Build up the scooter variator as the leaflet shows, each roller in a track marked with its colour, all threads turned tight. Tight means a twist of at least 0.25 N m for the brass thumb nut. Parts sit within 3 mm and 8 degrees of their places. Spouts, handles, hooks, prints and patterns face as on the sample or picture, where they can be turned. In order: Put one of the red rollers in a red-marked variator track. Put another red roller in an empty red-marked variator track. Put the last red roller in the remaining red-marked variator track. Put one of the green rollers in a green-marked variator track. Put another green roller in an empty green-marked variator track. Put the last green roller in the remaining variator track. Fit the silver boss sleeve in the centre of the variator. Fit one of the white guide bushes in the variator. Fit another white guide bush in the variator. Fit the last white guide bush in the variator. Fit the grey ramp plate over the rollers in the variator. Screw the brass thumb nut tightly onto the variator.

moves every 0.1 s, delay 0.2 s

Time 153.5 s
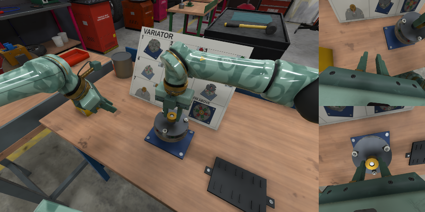C546 R513602328500600500583500444036e577546291 L460597334540586531561500420024e378559278

hold
hold
R500500500500515500500
R500500500500529500500
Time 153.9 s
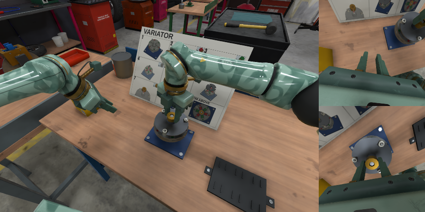C546 R513602328500600500569500428035e577546291 L460597334540586531561500420024e378559278

R500500500500536500500
R499500500500535500500
R499500500500524500500
hold
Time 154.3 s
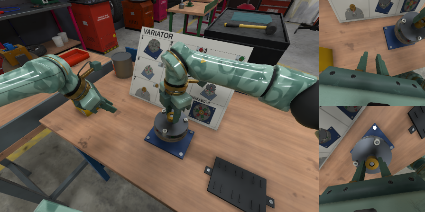C546 R513602328500600500538500407036e577549291 L460597334540586531561500420024e378559278

R500500500
hold
R500500500500503500500
R500500500500515499500
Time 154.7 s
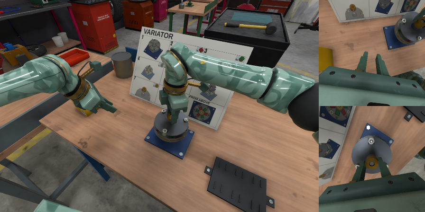C546 R513602328500600500524500403035e577549291 L460597334540586531561500420024e378559278

R500500500499526499500
R500500500499520500500
R501500500500510500500
hold
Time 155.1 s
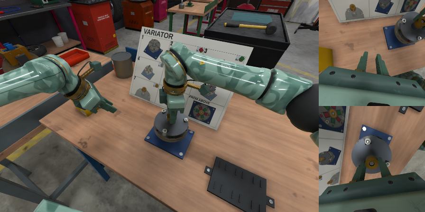C546 R513602328500600500501500400035e577550291 L460597334540586531561500420024e378559278

hold
R500500500500502500510
R500500500500502500508
hold
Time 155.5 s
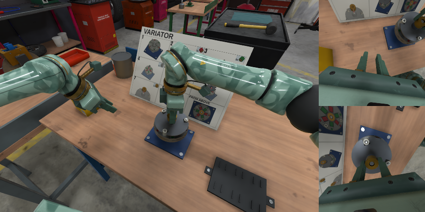C546 R513602328500600500499500400045e577551291 L460597334540586531561500420024e378559278

hold
R500498499
R500490499
R500480500
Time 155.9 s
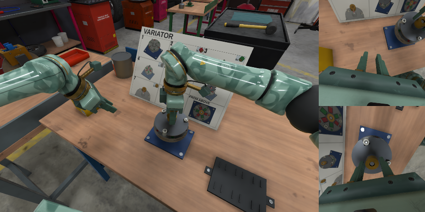C546 R513602328500600500498500400043e577550291 L460597334540586531561500420024e378559278

R500467499503500501500
R501456498507500503500e510481499
R503449494510500504500
R505448488511500505500
